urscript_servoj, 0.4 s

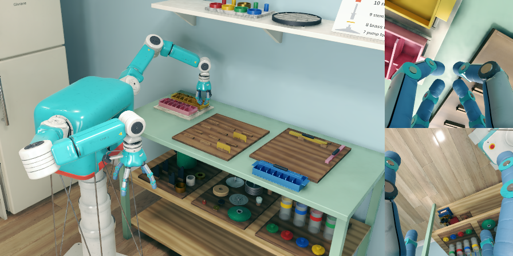R joints 86 82 -61 117 109 -98 -34, 391 -314 206, 0 0 -100, 0 100 0, 126, tips 0 -73 123, 72 0 123, 0 72 123, -72 0 123. L joints 36 118 -63 88 -60 67 33, 282 686 89, 0 -1 -100, 59 81 -1, 19, tips 0 16 123, 16 0 123, 0 -16 123, -16 0 123. Torso joints 398. Base. Camera 989 -1382 1006, -31 84 -44, 93 36 2
servoj([1.5011, 1.4298, -1.0571, 2.0344, 1.8991, -1.7145, -0.5908]) # right
rq_move(0) # right
set_thumb([0.000, -0.073, 0.123]) # right
set_index([0.072, 0.000, 0.123]) # right
set_middle([0.000, 0.072, 0.123]) # right
set_ring([-0.072, 0.000, 0.123]) # right
servoj([0.6262, 2.0582, -1.1007, 1.5345, -1.0492, 1.1669, 0.5753]) # left
rq_move(217) # left
set_thumb([0.000, 0.016, 0.123]) # left
set_index([0.016, 0.000, 0.123]) # left
set_middle([0.000, -0.016, 0.123]) # left
set_ring([-0.016, 0.000, 0.123]) # left
set_torso([0.398])
set_base([0.000, 0.000, 0.0000])

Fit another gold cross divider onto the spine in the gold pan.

servoj([0.7143, 1.8468, -0.9123, 1.5397, -1.2703, 1.3472, 1.1606]) # left
set_thumb([0.000, 0.016, 0.122]) # left
set_index([0.016, 0.000, 0.122]) # left
set_ring([-0.017, 0.000, 0.122]) # left
set_base([0.000, 0.000, -0.0001])
